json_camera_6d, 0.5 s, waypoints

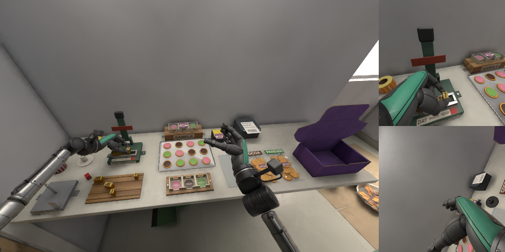R 93 24 481, -75 -54 38, 63 -41 66, 96, tips 15 -12 123, 21 106 124, 4 106 125, -13 107 122, -28 104 102. L -308 111 700, 59 56 58, 15 63 -76, 6, tips 15 -32 124, 16 -59 126, 7 -45 63, -10 -43 56, -22 -42 51. Base. Camera 595, 1 -78 -63
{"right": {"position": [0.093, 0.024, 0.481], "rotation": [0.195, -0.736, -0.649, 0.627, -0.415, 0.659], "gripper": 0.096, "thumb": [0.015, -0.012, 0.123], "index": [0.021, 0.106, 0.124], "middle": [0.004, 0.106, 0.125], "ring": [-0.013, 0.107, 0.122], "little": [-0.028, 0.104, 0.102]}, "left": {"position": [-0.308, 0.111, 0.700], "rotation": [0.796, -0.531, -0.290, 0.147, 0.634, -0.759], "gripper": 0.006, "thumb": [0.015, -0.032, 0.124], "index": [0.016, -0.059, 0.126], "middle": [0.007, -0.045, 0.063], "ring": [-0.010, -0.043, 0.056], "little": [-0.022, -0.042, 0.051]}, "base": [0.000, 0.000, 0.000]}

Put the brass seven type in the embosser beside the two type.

{"right": {"position": [0.093, 0.024, 0.481], "rotation": [0.195, -0.736, -0.649, 0.627, -0.415, 0.659], "gripper": 0.096, "thumb": [0.015, -0.012, 0.123], "index": [0.021, 0.106, 0.124], "middle": [0.004, 0.106, 0.125], "ring": [-0.013, 0.107, 0.122], "little": [-0.028, 0.104, 0.102]}, "left": {"position": [-0.311, 0.124, 0.712], "rotation": [0.796, -0.532, -0.289, 0.150, 0.637, -0.756], "gripper": 0.000, "thumb": [0.016, -0.047, 0.119], "index": [0.018, -0.045, 0.120], "middle": [0.006, -0.045, 0.063], "ring": [-0.010, -0.043, 0.056], "little": [-0.021, -0.041, 0.051]}, "base": [0.000, 0.000, 0.000]}
